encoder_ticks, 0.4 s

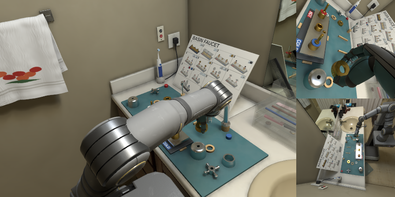R joints -11 -28 -91 108 2 48 -55, 130 -396 138, 0 0 -100, 86 -51 0, 35, tips 13 15 104, 20 62 105, 5 62 105. Torso joints 451. Base. Camera -302 -14 630, 77 -35 -54, -47 -87 -11
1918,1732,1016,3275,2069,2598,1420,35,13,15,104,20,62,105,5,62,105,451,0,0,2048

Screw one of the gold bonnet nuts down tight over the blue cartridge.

1747,1687,1023,3227,2063,2712,1314,20,14,31,101,19,54,104,5,55,103,451,0,0,2048
